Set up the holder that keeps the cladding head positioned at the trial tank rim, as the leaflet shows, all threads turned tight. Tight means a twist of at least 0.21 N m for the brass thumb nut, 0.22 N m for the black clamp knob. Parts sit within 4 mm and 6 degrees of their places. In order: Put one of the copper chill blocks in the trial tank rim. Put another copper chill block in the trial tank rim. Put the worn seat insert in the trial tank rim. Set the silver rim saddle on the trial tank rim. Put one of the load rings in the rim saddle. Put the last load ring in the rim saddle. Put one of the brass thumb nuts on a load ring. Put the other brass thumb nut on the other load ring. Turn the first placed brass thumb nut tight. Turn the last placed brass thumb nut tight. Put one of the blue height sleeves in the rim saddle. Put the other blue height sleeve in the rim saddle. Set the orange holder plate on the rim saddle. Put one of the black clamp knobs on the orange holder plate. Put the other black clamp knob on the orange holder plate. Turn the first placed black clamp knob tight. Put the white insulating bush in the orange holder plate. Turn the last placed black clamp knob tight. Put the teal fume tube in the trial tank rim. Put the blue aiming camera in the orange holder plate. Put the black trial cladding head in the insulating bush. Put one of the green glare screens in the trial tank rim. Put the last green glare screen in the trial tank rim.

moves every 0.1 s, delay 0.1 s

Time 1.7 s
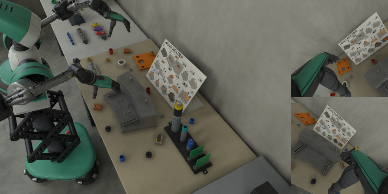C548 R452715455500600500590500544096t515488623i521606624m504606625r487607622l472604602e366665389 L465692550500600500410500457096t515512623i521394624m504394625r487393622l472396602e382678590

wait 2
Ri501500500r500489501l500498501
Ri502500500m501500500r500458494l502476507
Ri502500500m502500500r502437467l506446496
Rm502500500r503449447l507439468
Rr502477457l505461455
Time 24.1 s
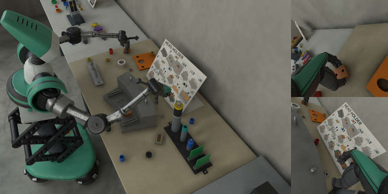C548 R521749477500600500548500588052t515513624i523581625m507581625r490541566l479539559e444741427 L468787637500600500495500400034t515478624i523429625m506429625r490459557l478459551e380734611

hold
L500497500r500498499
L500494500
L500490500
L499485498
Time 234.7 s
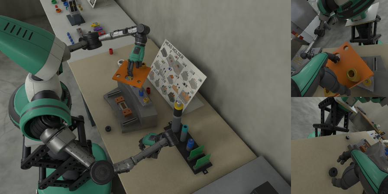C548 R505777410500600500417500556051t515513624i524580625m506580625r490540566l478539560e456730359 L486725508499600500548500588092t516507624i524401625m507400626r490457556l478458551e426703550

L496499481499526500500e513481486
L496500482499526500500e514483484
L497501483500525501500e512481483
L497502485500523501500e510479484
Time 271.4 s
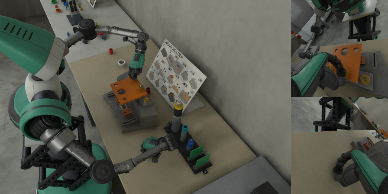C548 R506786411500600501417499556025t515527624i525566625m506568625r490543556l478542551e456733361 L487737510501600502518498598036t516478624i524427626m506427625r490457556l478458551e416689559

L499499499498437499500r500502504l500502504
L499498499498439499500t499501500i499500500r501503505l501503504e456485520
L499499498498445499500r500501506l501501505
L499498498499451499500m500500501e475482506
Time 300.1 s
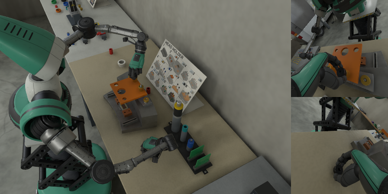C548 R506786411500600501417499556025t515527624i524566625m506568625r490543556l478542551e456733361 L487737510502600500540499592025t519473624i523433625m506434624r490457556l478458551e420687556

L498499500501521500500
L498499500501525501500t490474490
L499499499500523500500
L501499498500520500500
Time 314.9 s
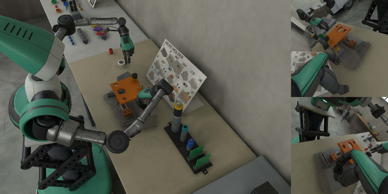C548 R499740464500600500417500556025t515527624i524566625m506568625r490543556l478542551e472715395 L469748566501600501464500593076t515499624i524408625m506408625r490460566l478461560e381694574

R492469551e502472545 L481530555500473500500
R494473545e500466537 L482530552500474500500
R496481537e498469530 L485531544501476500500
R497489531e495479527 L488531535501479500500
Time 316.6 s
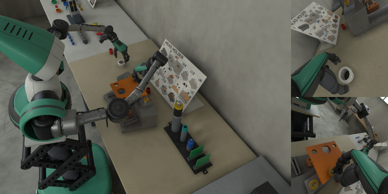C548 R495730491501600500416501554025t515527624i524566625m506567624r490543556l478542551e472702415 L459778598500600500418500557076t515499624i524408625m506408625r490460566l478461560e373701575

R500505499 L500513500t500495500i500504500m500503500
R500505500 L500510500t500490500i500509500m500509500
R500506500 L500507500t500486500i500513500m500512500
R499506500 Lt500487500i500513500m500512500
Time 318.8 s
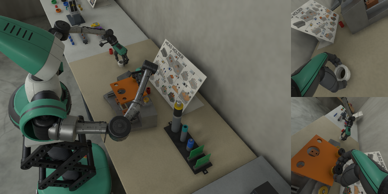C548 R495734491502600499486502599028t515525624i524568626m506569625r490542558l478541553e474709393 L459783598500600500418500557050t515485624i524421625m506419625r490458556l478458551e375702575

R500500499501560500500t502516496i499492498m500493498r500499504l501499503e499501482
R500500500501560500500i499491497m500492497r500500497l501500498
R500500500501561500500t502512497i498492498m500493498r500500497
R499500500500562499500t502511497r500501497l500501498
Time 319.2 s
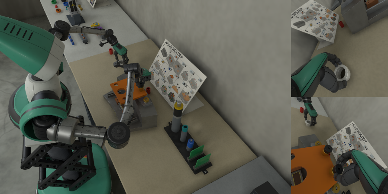C548 R495734492501600500564500577026t515527624i525568625m506569625r490540561l479539555e474709390 L459783598500600500418500557050t515485624i524421625m506419625r490457556l478458551e375702575

R499500500500564500500r500501497l500500498e501488539
R500500500500564500500l500501498e498483548
R499500500500564500500e495468551
R499500500499564500500t501512497r500501498l500501498e490455552
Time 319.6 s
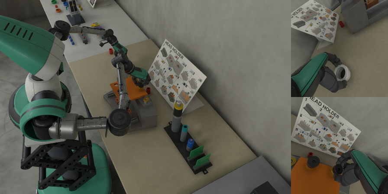C548 R495734492501600501600499499026t516527624i524568626m506569625r490541558l479541553e473701407 L459783598501600500418500557050t515485624i524421625m506420625r490457556l478458551e375702575

R499500500500565500500e483450554
R500500499500565500500e477460553
R500499499500558500500t500508499i499494499m500496499e474469547
R500499499500538500500t500502500i500499500m500499500e481483531
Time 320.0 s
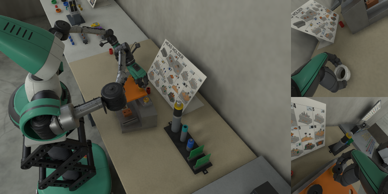C548 R495735492501600500564499423026t516526624i524568626m506568625r490542557l478541552e466685427 L459784598501600500418500557050t515485624i524421625m506419625r490457556l478458551e375702575

R499498499500511500500t499500500i500501500m500501500r500500501l500500501 Lt504464490
R499499499500476500500t500499500i500502500m500502500
R500500499500450500500t500499500i500502500m500502500
R500499499500438500500t500498500i500503500m500503500e518485448
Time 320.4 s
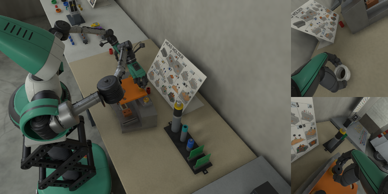C548 R495734492502600500578499437031t516524625i524570626m507571625r490542557l478541552e467681423 L459783598500600500418500557050t515485624i524421625m506420625r490457556l478458551e375702575

R499499499500436500500t500497499i500504500m500503500
R499499499500435500500
R500500500500435500500r500500502l500500501
R500499499500435500500t499498500r500499505
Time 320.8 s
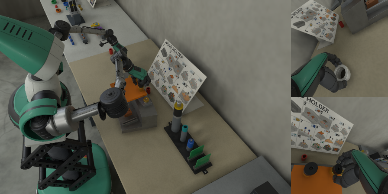C548 R495735491501600499598499520037t516521624i524574626m507573625r490542558l478541553e472679401 L459783597500600500418500557050t516485624i524421625m506420625r490457556l478458551e375702575

R500499499500437500500i499500500r500499504l501498503
R501499500501441500500r500500504l501499503e502516463
R501499500501446500500r500500502
R502498500502449500500r500500502l500500502
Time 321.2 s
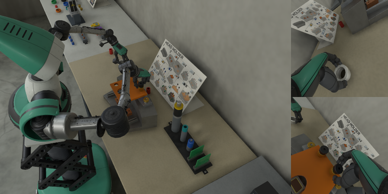C548 R494735491502600498552501585038t515520624i523574626m507573625r490541563l479540556e473686386 L459783597500600500418500557050t516485624i524421625m506420625r490457556l478458551e375702575

R502499500501450500500r500500502
R502499501501450500500l500500502
R501500501500446501500r500500502e503531526
R501500501500441501500t500502500i500495500m500497500r500499501l501499502
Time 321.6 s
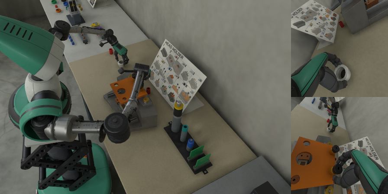C548 R495734491503600499484501599038t515520624i523574626m507573625r490541565l478540558e474696389 L459783597500600500418500557050t516485624i524421625m506420625r490457556l478458551e375702575

R500501501500438501500t500504500i500493500m500495500r500499501
R499500501500440500500t500504500i500493499m500495500
R499500501500457500500t500504500i500499499m500495500
R499499500500482500500t500503500m500500499
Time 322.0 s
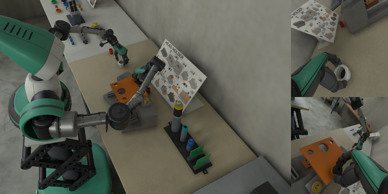C548 R495734492502600501419501559030t515523624i524568625m506568626r490540566l479539559e473699411 L459783598500600500418500557050t516485624i524421625m506420625r490457556l478458551e375702575

R501499499499517500500t500505499i500496499m500498499e503500480
R501500498499546500500t501515496i499490498m499493497r500500497l500501498
R500500498500559500500t502521494i499488498m499490497l501500497e507498439
R500499498501560500500t503523493i498486497m499488496r500500497l501500497
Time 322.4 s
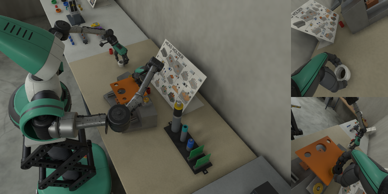C548 R495735492502600499454502589027t514526624i524568625m506568625r490540564l479539558e474699397 L459783598500600500418500557050t516485624i524421625m506420625r490457556l478458551e375702575

R500499499502557500500t504524492i498485496m500487495r500500497l501500497
R499499499502554500500t504521494i498486496r500500497 Lt503465490i498519497m499518495
R499499499501552500500t503519494i498487496m500489496r500500497l500500498e497475485
R499499499501552500500t503517495i498489497m500490497r500500497l500500498e498479497
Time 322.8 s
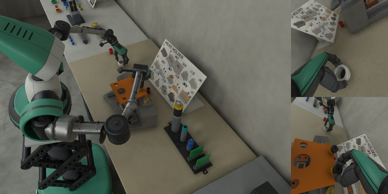C548 R495735492502600499527500596026t514526624i524567625m506568625r490540561l479539555e474692385 L459783598500600500418500557050t516485624i524421625m505420625r490457556l478458551e375702575

R498499500501552500500t503516496i498490497m500491497l500500498
R498500500501556500500t503514496r500501497l500501498
R499500500500561500500t503513497m499492497
R499500500500564500500i499490497l500501499e497486549
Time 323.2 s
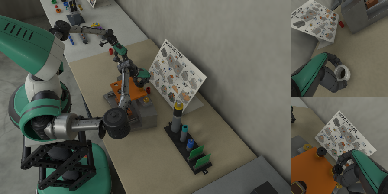C548 R495735491501600500586499550027t515526624i524568625m507568625r491541558l479540552e474687392 L459783598500600500418500557050t516485624i524421625m505420625r490457556l478458551e375702575

R499499500500565499500r499501499l500501499
R499499500500565499500
R499500501499565500500t502515496r499501499l500501499e484495560
R499500501500565500500e480496559
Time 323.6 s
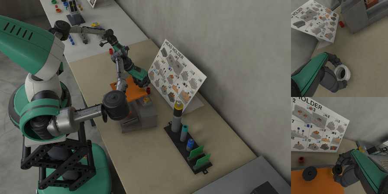C548 R495735492501600501594500465027t515525624i524567625m506567625r490541557l478541551e471685414 L459783598500600500418500557050t516485624i524421625m505420625r490457556l478458551e375702575

R499499501500564499500t502513497i498492498m500494498r500501499e476496556
R499499500500547499500t501506499i499497499m500497499e481498540
R499498500499524499500t501500500i500501500m500501500r500500501
R500499500500490500500t500499500m500501500r500499501e501490495
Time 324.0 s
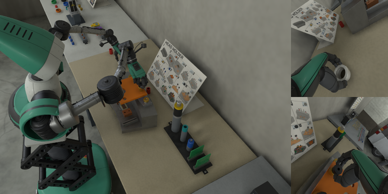C548 R495735492502600500554499416028t515525624i524568625m506568625r490542556l478541551e464683430 L459783598500600500418500557050t516485624i524421626m505420625r490457556l478458551e375702575

R500500500500460500500t500498500i500501500m500501500
R500499499500441500500t500497500i500501500m500502500
R499499498499436500500t500496500i500503500m500503500e519495445
R499499499500436500500t500498500
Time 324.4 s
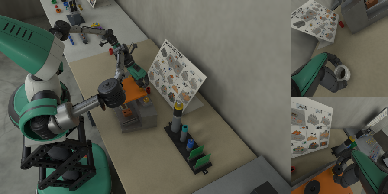C548 R495734492501600500595499468034t515522624i524570625m506571625r490541557l478541551e469678414 L459783598500600500418500557050t516485624i524421626m505420625r490457556l478458551e375702575

R499500500500436500500t500499500 Lt502465490m501518495
R500499499500436500500i500501500m500501500r500499502l500499501
R501499499500436500500r500499506l500498505e505513447
R501499499501440500500i499501500l500499504
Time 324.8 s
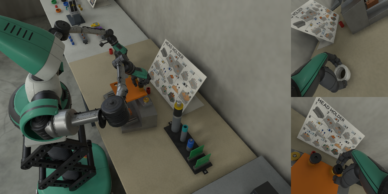C548 R494735491501600498584500554036t515521624i524572625m506572625r490540559l478540552e473682393 L459783598500600500418500557050t515485624i524421626m507420625r490457556l478458551e375702575

R501499499502445500500l501499506
R502500499501449500500r500500502
R503500500501451500500r500500502l501499504
R502500501500451501500r500500502l500500502
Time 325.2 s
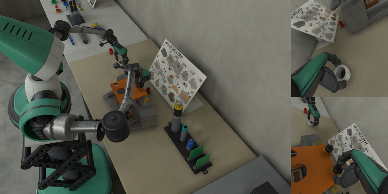C548 R495734491503600499526500597037t515521624i523573625m506573625r490540564l479539558e473690385 L459783597500600500418500557050t515485624i525421626m507420625r490457556l478458551e375702575

R501501501500448501500r500500502e504529522
R501500501500443501500
R501501500500440500500t500504500i500495500m501496500r500500501
R500500501499437500500
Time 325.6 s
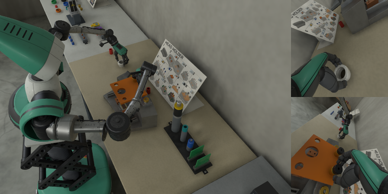C548 R495734491503600500452501587035t515521624i523572625m506572625r490540566l478539559e474699397 L459783598500600500418500557050t515485624i525421626m507420625r490457556l478458551e375702575

R498500501499449500500t500504500i500495500m500496500
R498499500499470501500t500504500i500500499m500501500
R500499499499488500500t500501500i500499500m499500500
Rt501513497i499494499m500494498r500500498l501500499
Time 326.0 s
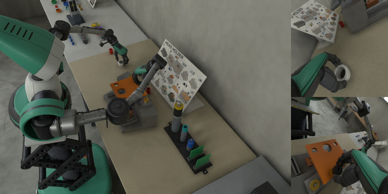C548 R495734492501600501416501554030t515524624i524569625m506570625r490540566l478539560e472699413 L459783598500600500418500557050t515485624i525421626m507420625r490457556l478458551e375702575

Rt502523493i499488497m500488496r500500497l501500497
R500500500t502529490i499486496m500486495
Rt502526491m499488495r500500497l501500497
R500500499500506500500t502524492i498488497m499488496r500500497
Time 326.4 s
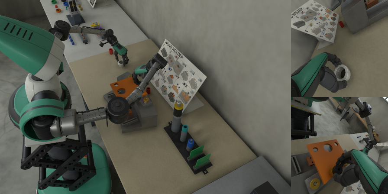C548 R495735492502600500416502554025t516527624i524567625m506568625r490540563l479539557e472699413 L459783598500600500418500557050t515485624i525421626m507420625r490457556l478458551e375702575

R500500499500527500500t501522493i498489497l500500498e507502466
R500500499500549500500t501521494m500490497r500500497l500500498
R500499499501559500500t501519494i498490497m500491497l500500498
R500500499502559500500t502516496i498492498m500492498r500501497l500501498e502491447
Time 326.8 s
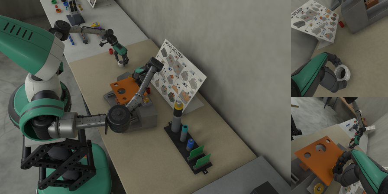C548 R495735491502600499456502590025t515527624i524567625m506568625r490540559l479539554e474700397 L459783597500600500418500557050t515485624i525421626m507420625r490457556l478458551e375702575

R500499500502556500500t502515496m500492498l500501498
R500499500501554500500t502514496
R500500500501552500500i499493498m500493497r500501499l500501499
R499500499501551500500t502513497m500493498l500501499e498482498
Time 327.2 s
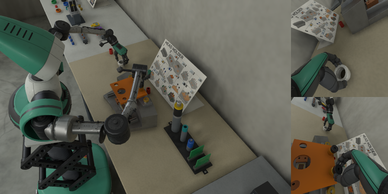C548 R495735492502600499529500596026t515526624i524567625m506568625r490541557l479541552e474692385 L459783598500600500418500557050t515485624i525421626m507420625r490457556l478458551e375702575

R499500499501552500500r499501499
R499500500500556501500t502515496i499491498m500491497r499501499l500501499
R499500500500561501500 Lt504465490
R499500500500564500500r500502499
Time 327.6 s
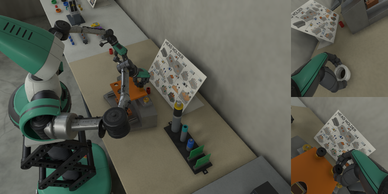C548 R495735492501600501587499548026t515527624i525568625m506568625r490542556l478542551e474687393 L459783598500600500418500557050t515485624i525421626m507420625r490457556l478458551e375702575

R499500500499565500500e494493556
R499500500499565500500
R499500500499565500500e484494559
R500500500499565500500t501514497m500493498e479496559
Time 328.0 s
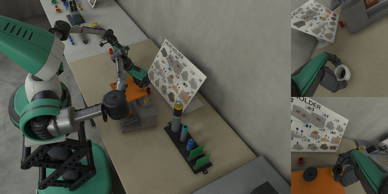C548 R495735492502600501592499462026t516527624i525567625m506568625r490543556l478542551e471685415 L459783598500600500418500557050t516485624i525421626m507420625r490457556l478458551e375702575

R499500500500562500500t501511497i498493498m500494498e476495554
R499499500500544500500t501505499i499498499m500498499e481497536
R499499499500520500500t501500500i500501500m500501500
R499500499500486500500t500499500i500501500m500501500e504492489
